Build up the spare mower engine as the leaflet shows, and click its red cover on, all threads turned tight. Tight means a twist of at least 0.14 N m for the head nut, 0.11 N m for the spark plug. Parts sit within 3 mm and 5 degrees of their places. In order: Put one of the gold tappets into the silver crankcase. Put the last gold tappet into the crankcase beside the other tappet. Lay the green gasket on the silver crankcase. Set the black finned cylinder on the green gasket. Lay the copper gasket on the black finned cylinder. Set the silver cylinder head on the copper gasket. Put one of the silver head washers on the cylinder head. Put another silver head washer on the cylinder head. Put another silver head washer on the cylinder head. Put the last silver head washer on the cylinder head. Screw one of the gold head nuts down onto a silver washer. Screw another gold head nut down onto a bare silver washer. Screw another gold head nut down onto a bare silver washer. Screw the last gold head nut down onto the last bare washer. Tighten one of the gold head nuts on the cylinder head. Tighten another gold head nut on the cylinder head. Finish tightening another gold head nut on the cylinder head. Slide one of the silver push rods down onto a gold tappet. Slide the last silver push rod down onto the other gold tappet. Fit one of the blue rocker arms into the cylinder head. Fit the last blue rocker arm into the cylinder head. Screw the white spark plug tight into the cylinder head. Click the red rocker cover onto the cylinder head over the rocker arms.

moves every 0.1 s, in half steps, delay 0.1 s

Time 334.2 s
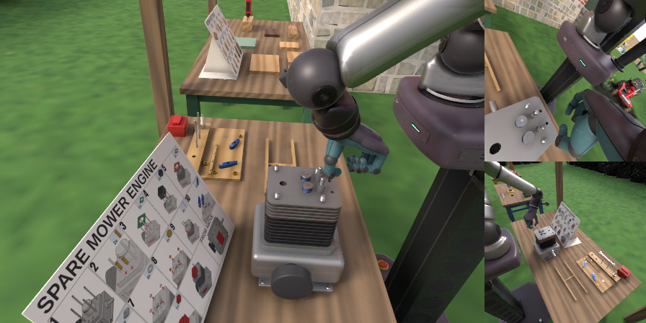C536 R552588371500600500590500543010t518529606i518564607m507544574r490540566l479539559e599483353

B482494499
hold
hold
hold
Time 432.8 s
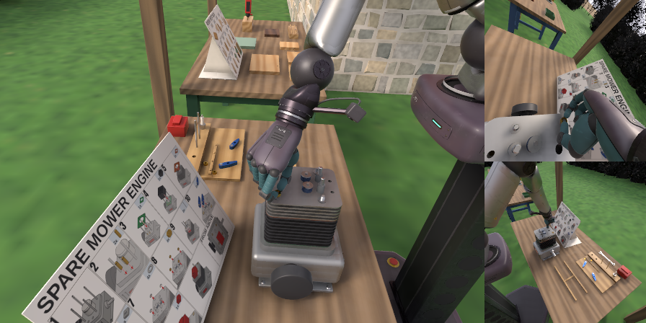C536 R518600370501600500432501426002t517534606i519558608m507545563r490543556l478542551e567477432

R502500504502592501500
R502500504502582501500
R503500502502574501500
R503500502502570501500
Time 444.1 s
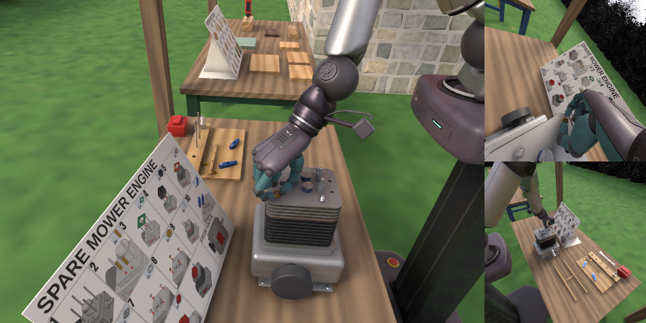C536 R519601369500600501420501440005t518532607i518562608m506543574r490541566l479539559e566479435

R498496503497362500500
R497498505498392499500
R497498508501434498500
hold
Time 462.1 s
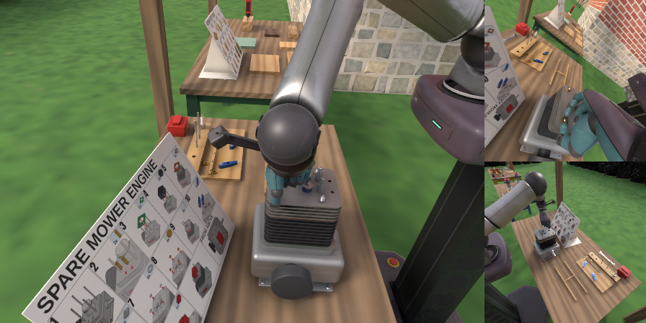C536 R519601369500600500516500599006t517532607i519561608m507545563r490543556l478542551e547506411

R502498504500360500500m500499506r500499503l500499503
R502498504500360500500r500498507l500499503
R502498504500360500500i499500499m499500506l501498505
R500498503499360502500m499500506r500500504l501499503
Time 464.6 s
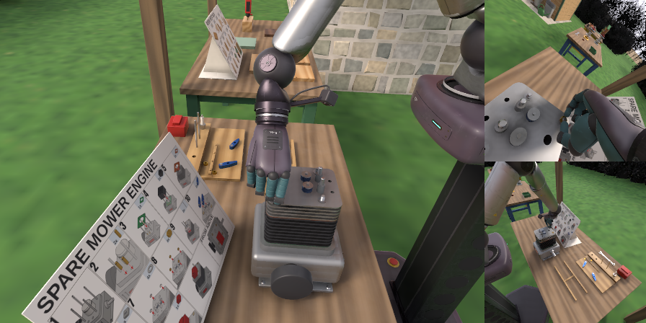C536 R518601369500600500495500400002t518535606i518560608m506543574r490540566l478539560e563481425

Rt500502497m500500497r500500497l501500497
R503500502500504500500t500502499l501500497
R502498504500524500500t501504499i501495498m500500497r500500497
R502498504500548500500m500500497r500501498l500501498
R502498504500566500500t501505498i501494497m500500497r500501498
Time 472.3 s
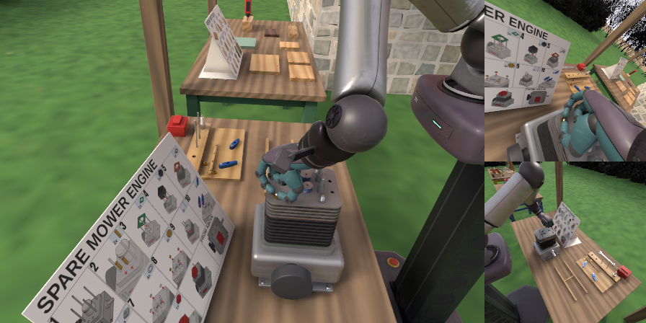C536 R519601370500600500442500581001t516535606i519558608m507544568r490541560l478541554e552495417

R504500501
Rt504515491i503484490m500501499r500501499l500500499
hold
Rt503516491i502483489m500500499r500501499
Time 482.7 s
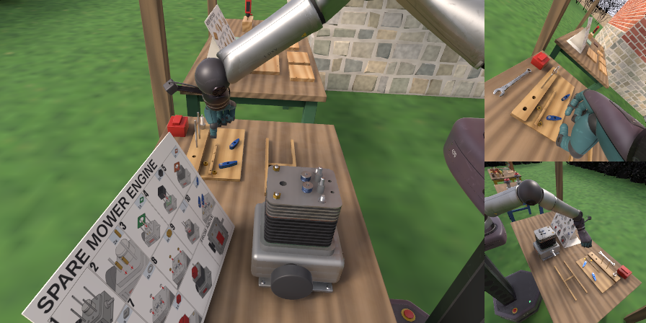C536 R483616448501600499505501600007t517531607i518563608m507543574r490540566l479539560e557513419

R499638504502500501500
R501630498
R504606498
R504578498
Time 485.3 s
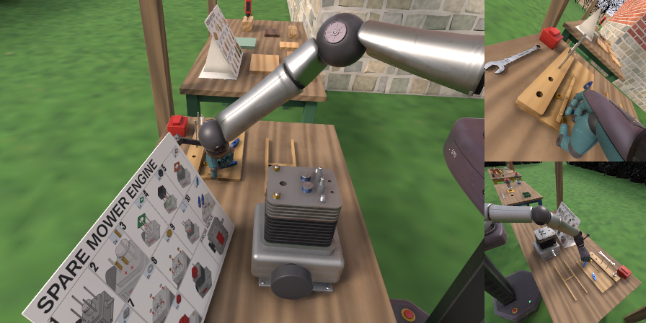C536 R483652451500600500505500600007t517531607i518563608m507543574r490540566l479539560e550541417

Rt501505500i501495500
hold
Ri501495500
Rt500502500i501495500
Rt500497499i500499499
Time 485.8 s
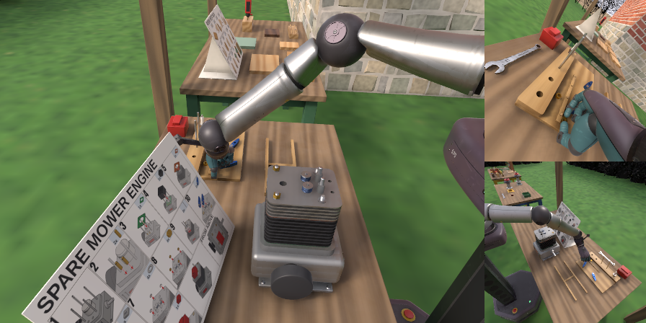C536 R483652451500600500505500600001t518535607i519559608m507543574r490540566l479539560e550541417

Rt500500498i500497498m500500499r500500499l500501499
Rt500504497i500496497m500500497r500500497l501500497
Rt501507497i501494497
Rm500500497r500500497l501500497
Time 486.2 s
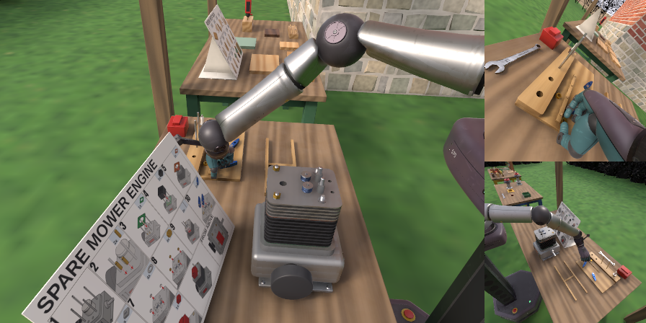C536 R483652451500600500505500600002t518534606i518557607m507543572r490540564l479539558e550541417

R503494500i501493497m500500497r500500497l501500497
R503488500t500506497m500500497
R503480500m500500497r500500497l500500498
R500474500m500500497r500500497l500500498
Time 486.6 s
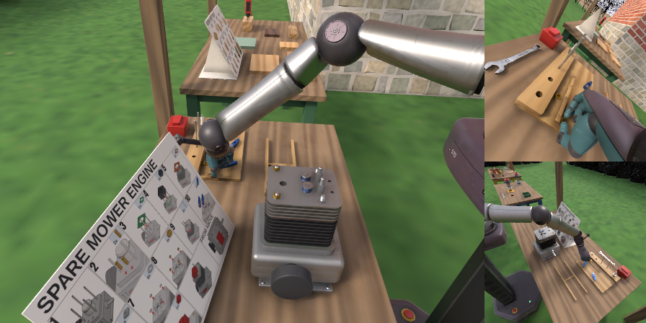C536 R483652451500600500505500600001t518534606i518557608m507543568r491540561l480539555e550541417

R500466500
R501464498m500500497r499501498l500501498
R503470500
hold
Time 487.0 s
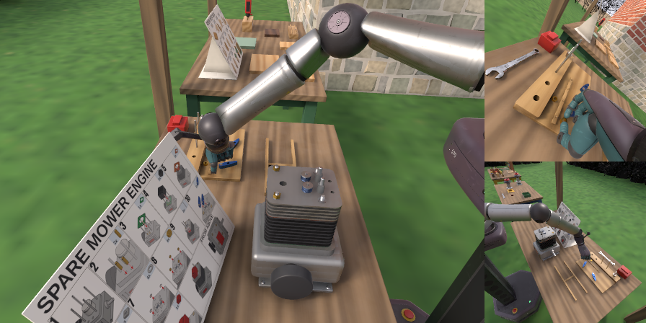C536 R483647451500600500505500600001t518534606i518557608m507544565r490540558l479540553e551537417

Rm500501498r500501499l500501499
hold
R501498498
Rm500501500r500501499l500501499
R501482498
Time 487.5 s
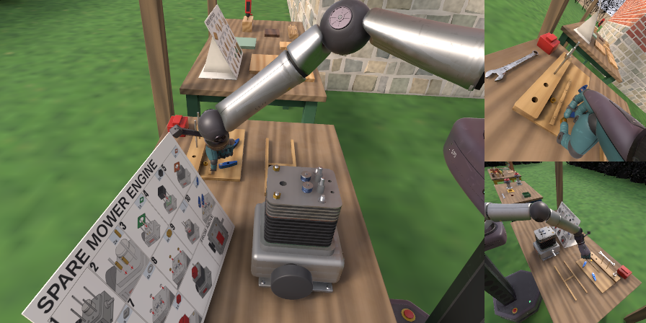C536 R483645451500600500505500600002t518534606i518557608m507545563r490541557l478541552e551535418

R502456497
R505420496500502500500r500502499
R507390493
R512370486500504500500
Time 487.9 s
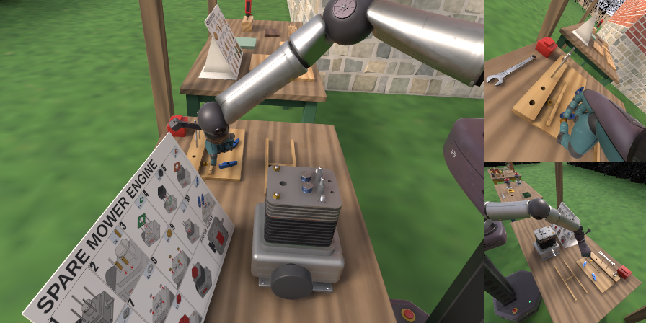C536 R483638450500600500506500600002t518534606i518557608m507545563r490543556l478542551e552531418

R516360477500504500500
R523360467500506500500
R532364459500510500500
R540372447500512497500
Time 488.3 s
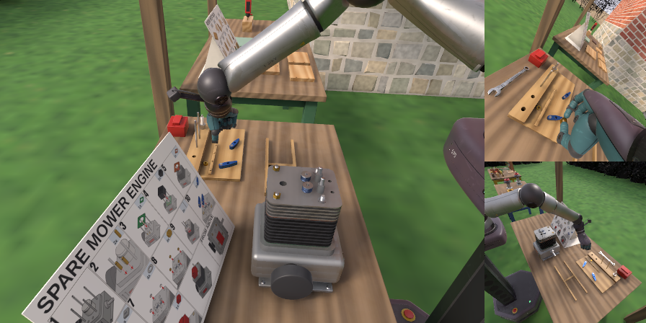C536 R486616447499600500508500600002t518534606i518557608m507545563r490543556l478542551e557514419

R549380434500516497500e540408482
R558392421500518497500
R566406410500520500500
R571424399500522500500
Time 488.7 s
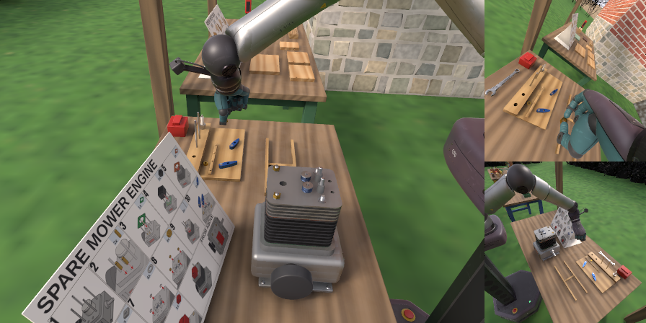C536 R493598437500600500517500599002t518534606i518557608m507545563r490543556l478542551e564498416

R576442392500524500500
R581458385498526499500
R583472382498526499500
R586484382498526499500
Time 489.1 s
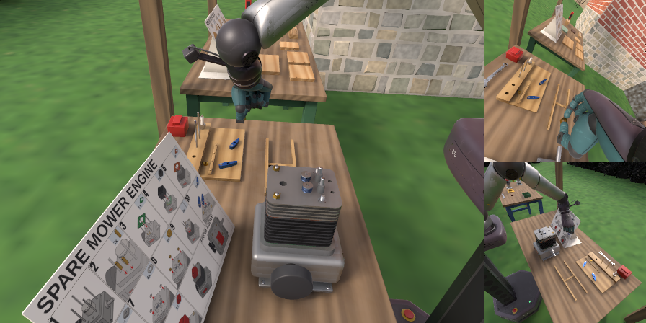C536 R503589422499600500528500596002t518534606i518557608m507545563r490543556l478542551e569486410

R587492380500526497500
R587498380500528497500
R587502380498528499500
R584504381498528499500
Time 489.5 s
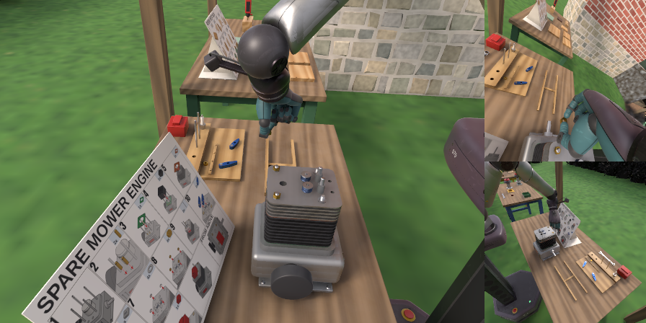C536 R518587401500600500543500590002t518534606i518557608m507545563r490543556l478542551e571480404

R587506380498528499500
R587508380498526499500
R587512380498526499500
R576524395500524500500
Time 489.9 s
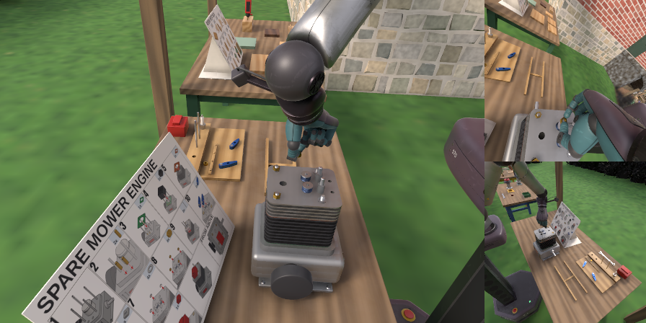C536 R530587384500600500554500584002t518534606i518557608m507545563r490543556l478542551e570477398

R560542415500520500500e459526478
R539550444498514499500
R522548472
R511534488
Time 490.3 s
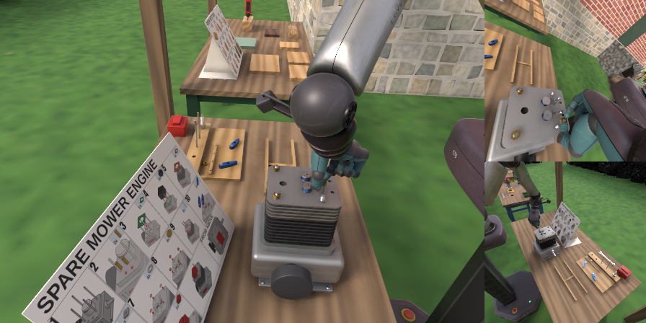C536 R540594369500600500564500577002t518534606i518557608m507545563r490543556l478542551e564479393

hold
R503508500
hold
hold
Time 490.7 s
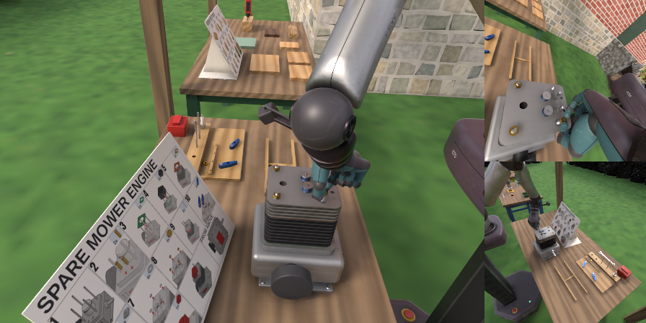C536 R541597368500600500565500576002t518534606i518557608m507545563r490543556l478542551e561482393

hold
hold
hold
R503500502
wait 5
R500502503
R500506503502500501500
R500510503
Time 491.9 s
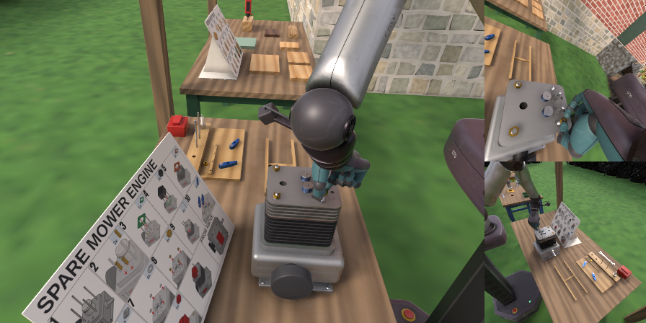C536 R541597368500600500565500576002t518534606i518557608m507545563r490544555l478542551e561482393

R502510501
R502510501
R503510500
hold
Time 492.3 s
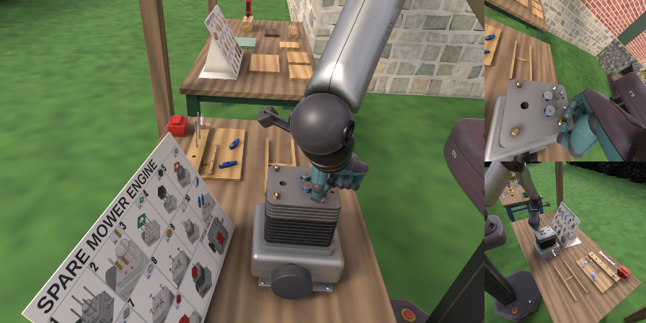C536 R541599368500600501565500576002t517534606i518557608m507545563r490544556l478542551e560483393

hold
R502502501
hold
hold
R502500501500540500500
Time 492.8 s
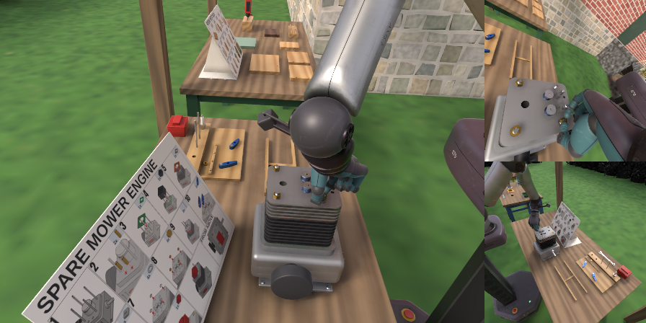C536 R541600368500600501565500576002t517534607i518557608m507545563r490544556l478542551e560484393

R501500498500580500500
R501500498500614500500
R501500498500628500500
R500500497500632500500t500506497i501493495e521522568
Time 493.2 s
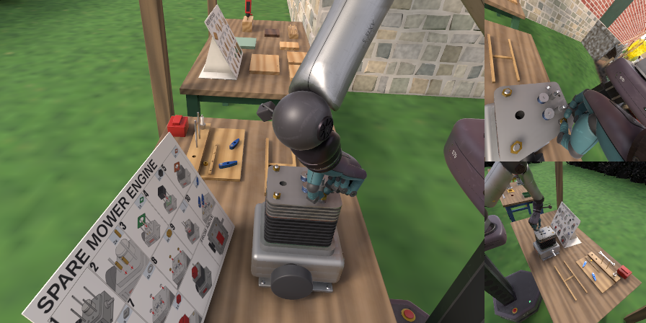C536 R541600368500600501586500552002t517534606i518557608m507545563r490544556l478542551e559485396

R498502499500626500500e531538598
R498500499498592499500e530538590
R500500500
R500500500500522500500
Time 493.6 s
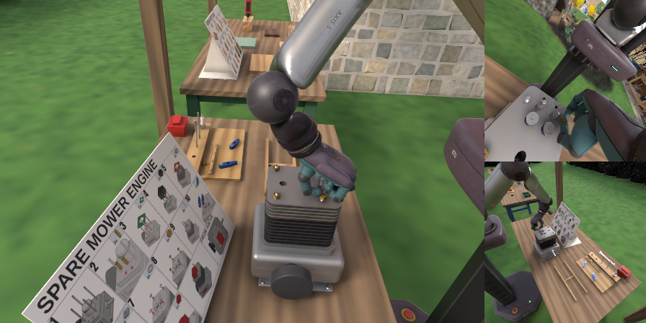C536 R541600367500600501599500487002t517534606i518557608m507545563r490544555l478542551e563490408

hold
hold
hold
hold
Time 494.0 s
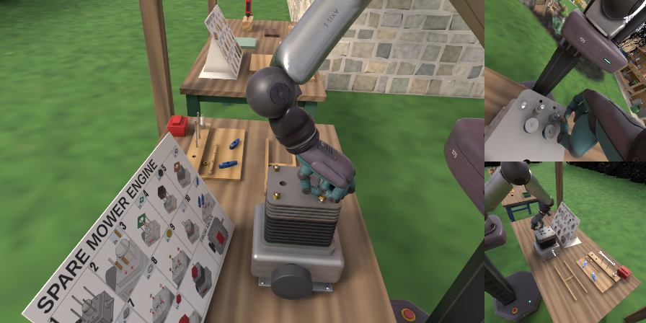C536 R541600367501600501597500477002t517534606i518558608m507545563r490544556l478542551e565491411

R502500501499456502500t501503499i501496498
R502500501499414502500t500499500i500499500
R502500501500380500500t500498500i500502500
R503500500501368498500t500498500
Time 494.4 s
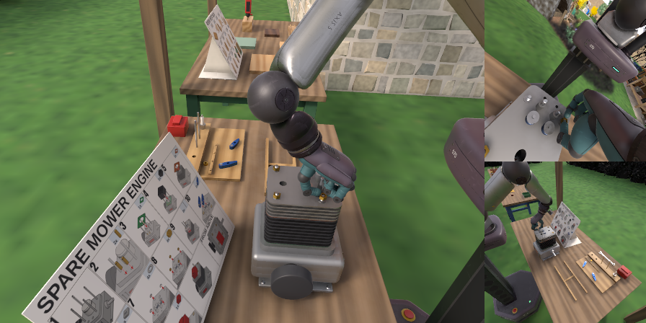C536 R541600368500600500600500503003t517533606i518558608m507545563r490544555l478542551e563491409

R502500501501364498500t500499500
R502498501501370498500i500501500
R502498501500404500500
Ri500502500m500499503r500498502l500499502
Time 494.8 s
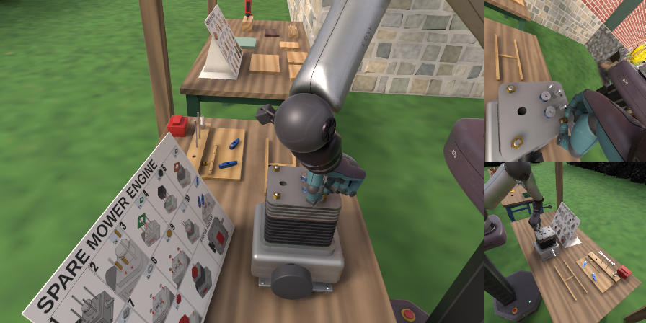C536 R541600368500600500572500569005t517532606i518560608m507545563r490544556l478542551e558490401

Rt500501500m500499506r500499504l500499503
R502500501502494501500r500498507l501498506
Rm499500506r500498506l501498506
Rm499500505r500499505l501499505
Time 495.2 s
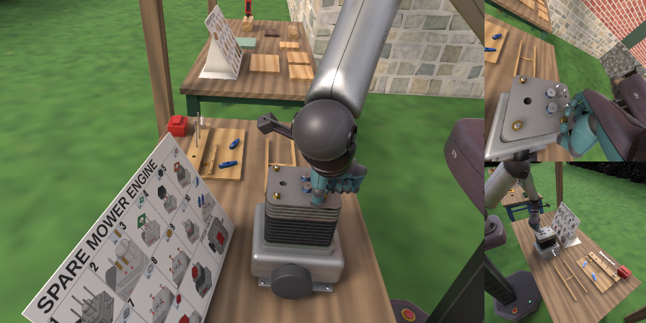C536 R541600368500600500560500580005t517532606i518562608m507544568r490541561l478540555e558489399

Rm500499505r500499504
Rt500505500i500495500l501500502
R503496502500504500500m500500502
R502496504500508500500i500494500
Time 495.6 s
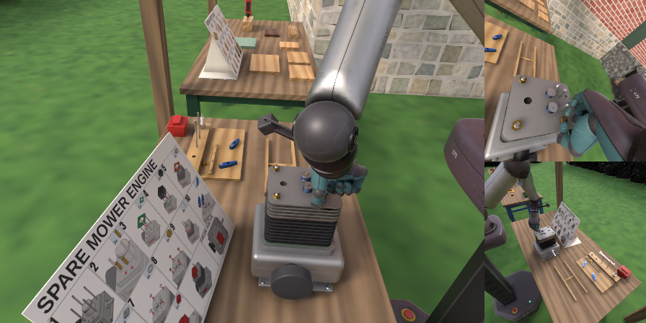C536 R541601367500600501560500580001t517535606i518560608m507543574r491540566l479539559e558489398

Rt500498499i500499499
R502498501500514500500t501502497i501496497m500500499r499500499l500500499
R502498501500548500500t502506496i502493495m500500497r500500497l500500497e499514519
R500500500500586500500t501509495i502490494r500500497
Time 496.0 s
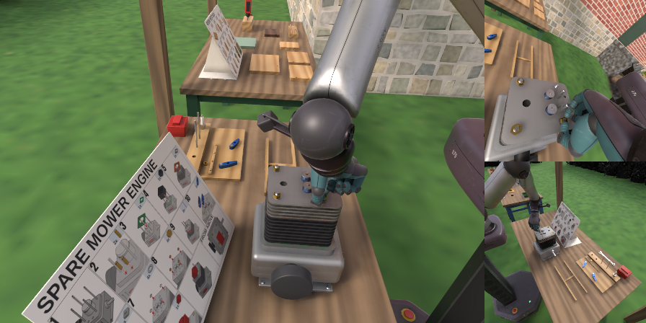C536 R541600368500600501565500576001t517534606i518558608m506543574r490540566l479539559e558489399

R500498500500616500500t501509496m500500497r500500497l501500497
R500500500500628500500m500500497r500500497l501500497
R499500502500632500500m500500497r500500497
R499500502500624500500m500500497r500500497l500500498e538512564
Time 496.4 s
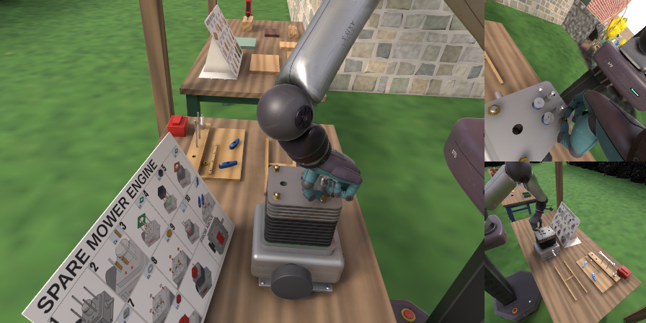C536 R541600368500600501597500526001t517535606i518558608m506544570r490540561l479539555e559491404

R499500502498590499500m500500497r500500497l500500498
hold
Rm500500497r500501498l500501498
R500498500499508502500
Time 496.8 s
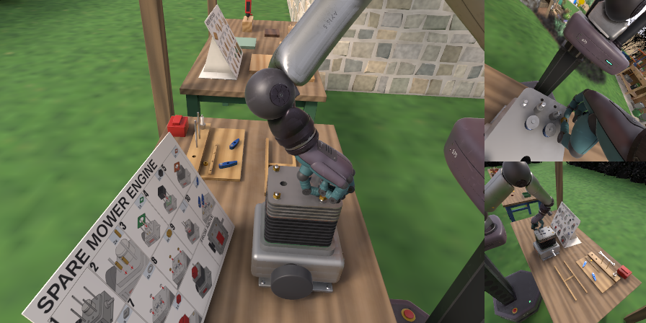C536 R541600367501600500598499479001t517535606i518558608m506544566r491540558l479539553e564493412

hold
Rm500501498r499501499l500501499
Ri502490495
R502500501500472500500t501504498i501495498m500500499
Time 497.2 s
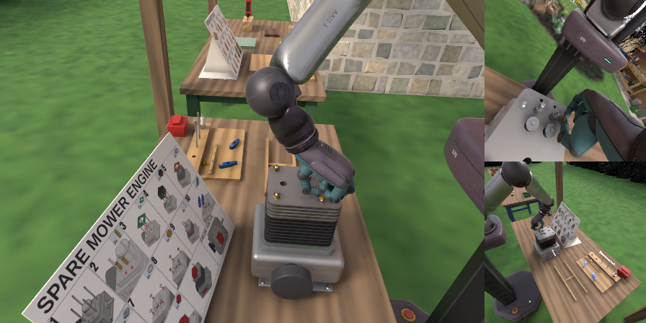C536 R541600367500600500597500477001t517535606i518558608m506544564r490541557l479540552e565493413

R503500502500432500500t500499500i500501500m500499501r501499501l500499501
R503500502500394500500t500497500i500503500
R504500501502372501500
R504498501502364501500
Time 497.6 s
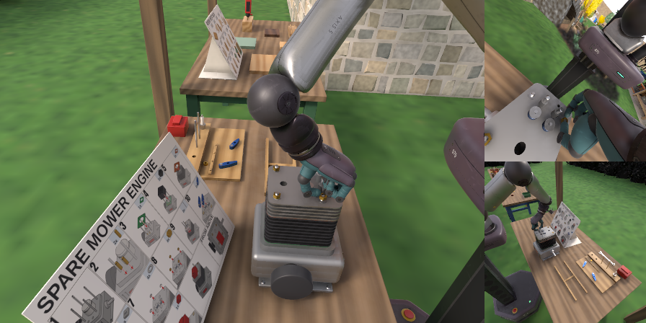C536 R541600368500600500599500514003t517533606i518560609m506543564r491540558l478540552e562493409

R504498501502362501500t500501500m500500504r500500502l500500502e481486455
R504498501501388498500t500501500i500500499m500500506r499500505l500500503
R503498500501430498500m500500506
Rm500500506
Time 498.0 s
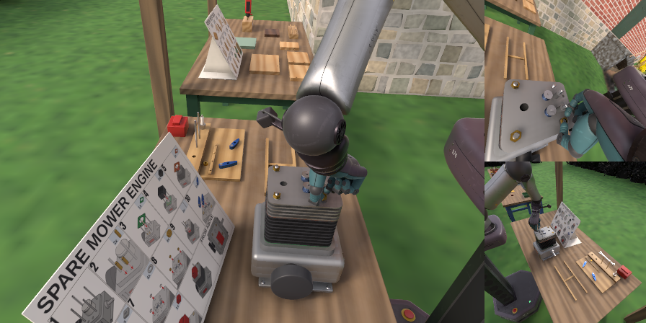C536 R541600368500600500567500575004t517533606i518561608m506543569r491540561l478540555e558491402

Rt500499500r500500502l500500502
Rr500500503l501499504
hold
Rt500502500i500497500m500501501
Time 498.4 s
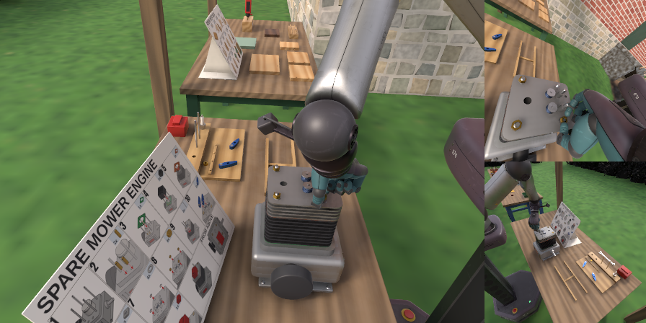C536 R541600367500600500560500580004t517532606i518561608m507543573r490540565l478539558e558490401

R502498504500504500500t500505500i500495500
R500498503500508500500i500495500
R502498501500536500500i501495500
R500500500500574500500t501501498i501497498
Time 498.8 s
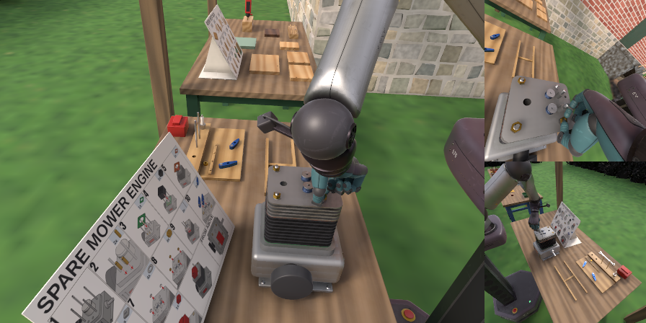C536 R541600368500600500562500578001t517535607i518558609m507544574r490540566l479539559e558490401

R500502500500608500500t501504497i501494496m500500497r500501498l500501498
R500502500500626500500t502508495i502491494r500500497l501500497
R497500500500632500500m500500497l501500497
R497500500500634500500t502510495i502490494m500500497r500500497l501500498e539508559
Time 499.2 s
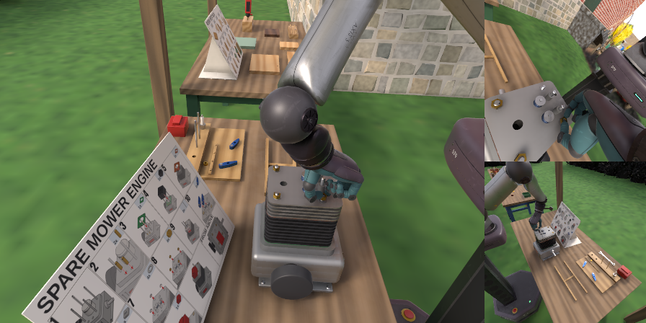C536 R541600367500600500591500541001t517534606i518558608m507544572r490540564l479540558e559492405

R498500503500606500500m500500497r500500497l500500498
R499500504500566500500m500500497l500500498
Rm500500497r500500497l500500498
hold
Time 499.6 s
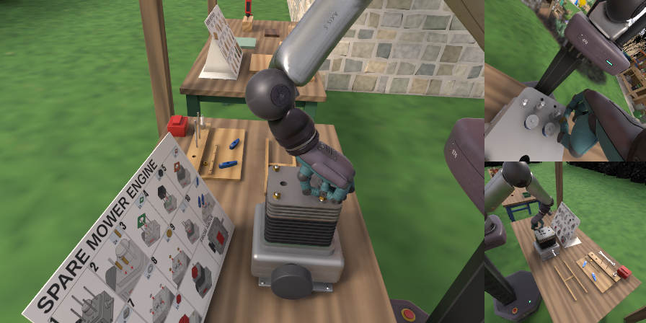C536 R541600367501600500598499480001t517535606i519558608m507544568r490540560l479539555e564493412

Rm500500497r500501497l500501498
hold
R500500503499488502500t501506497i501493496r500500499
R502500504499448502500t500501499i500498499m500500501r500499501l500499501
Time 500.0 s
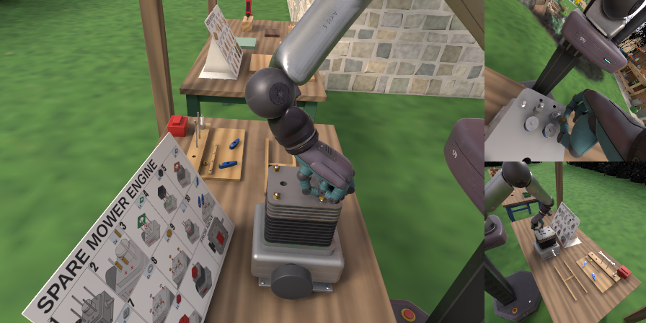C536 R541600367501600500597499477001t517535606i519558609m507544565r490540557l479540552e564493413

R503500502500408500500t500498500i500501500m500500502
R503500502500378500500t500497500i500503500r500500501
R504498501500366500500
R504498501500362500500t500499500
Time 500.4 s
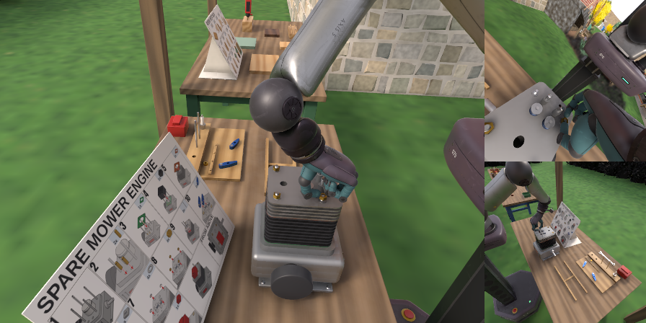C536 R541601368500600500597500525004t517532606i519560608m507544567r491540559l479539553e561493408

R504498501502374501500t500501500i499501500m500500503r500500502l500500502
R504498501502412501500t500501500m500499505l501499502
Rm500500505r499501504l501499503
Ri500500499m500500504r499501504l500500502
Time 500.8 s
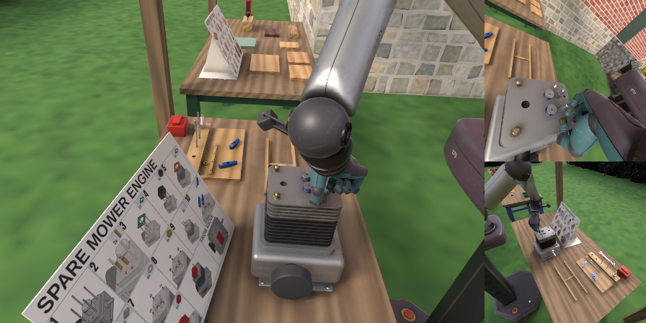C536 R541600368500600500563500577004t517533606i518561609m507543570r491540561l479539555e558490401

Rm500500503r500500505l500501504
Rr500500503
hold
Rt500505500i500495500
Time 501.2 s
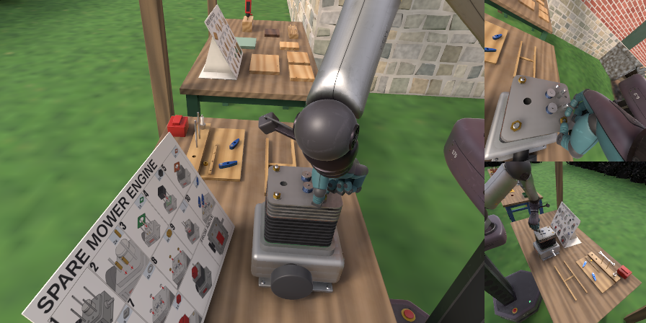C536 R541600368500600500560500580004t517533606i518561608m507543574r490540566l479539559e558490400

R502498501500504500500
R502498501500516500500i500495500
R502500501500552500500t500498500i500499500e499516519
R500500500500590500500t501502498i501496497m500500499r500500499l500500499
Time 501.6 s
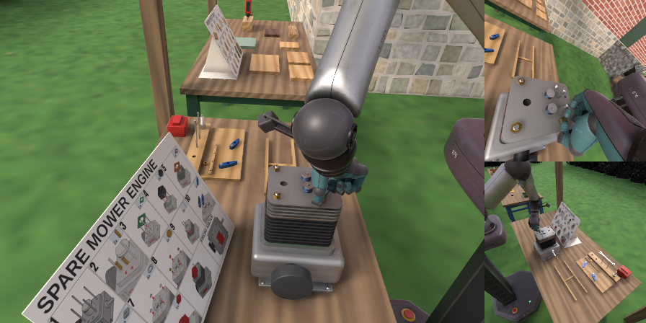C536 R541600368500600500564500577001t517535607i518558609m507543574r490540566l479539560e558490400

R500500500500618500500t502506496i502493495m500500497r500500497l500500497
R497500500500628500500t502509495i502491494
R497500500500632500500m500500497r500500497
R498500503498624499500t501510495i501490495m500500497r500500497l501501498
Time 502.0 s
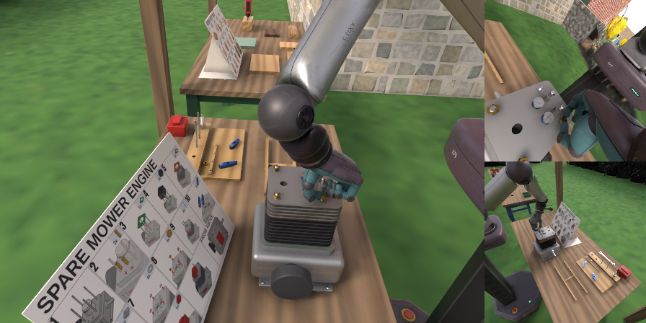C536 R541600367500600501597500526001t517534606i519558608m507543571r490540563l479539557e559493406

R498498503498590499500i502490495m500500497l501501498
Rm500500497r500500497l501501498
R500500503500520500500m500500497r500501497l500500498
hold
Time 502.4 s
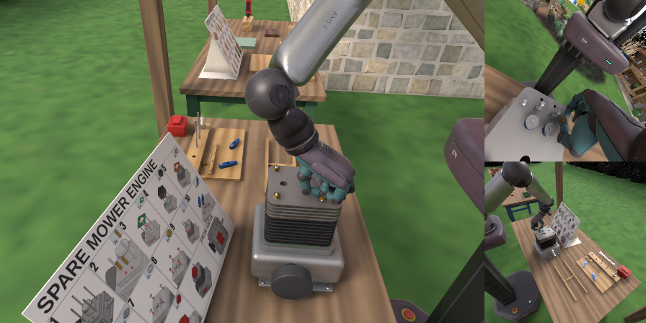C536 R541600367501600500598499479001t517534607i519558609m507543567r490540560l479541555e564493412

Rm500500497r500501497l500500498
Rt501509495
R502500504499474502500t500504498i500495498m500500499r500500499
R504500505499432502500t500499500i500501500m500500502r500500501l500500501
R505500503500394500500t500497500i500502500m500500502
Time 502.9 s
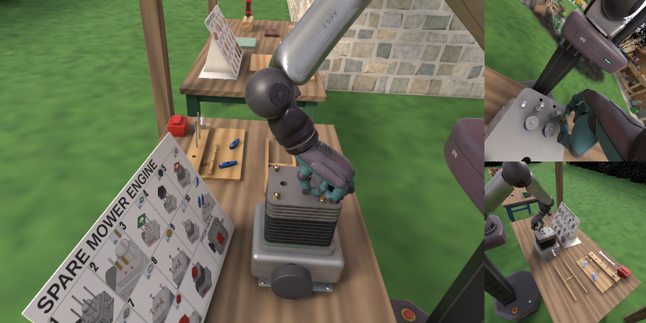C536 R541600367501600500598499479001t517534607i519558609m507543564r490541557l479541552e564493412

R503500502502372501500i500503500
R504498501502364501500t500498500
R504498501502362501500m500500504r500499504l501499502e481486455
R504498501501388498500t500501500i499501499m500500506l501498503
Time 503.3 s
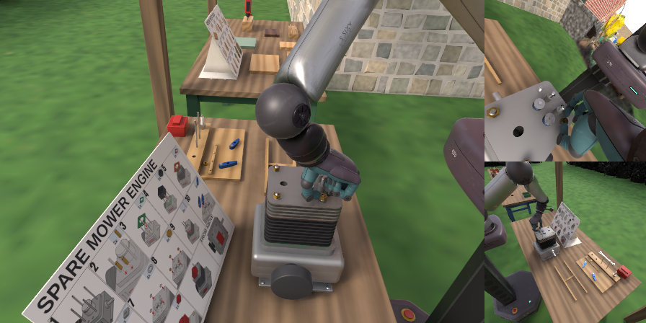C536 R541601368500600500591500541005t517532606i519561609m507543566r490541558l478541553e559492405

R503498500501428498500m499500506l501498503
Rr500500502l500499502
Rm500500502r500500502l500500502
Rr500500504l500501503
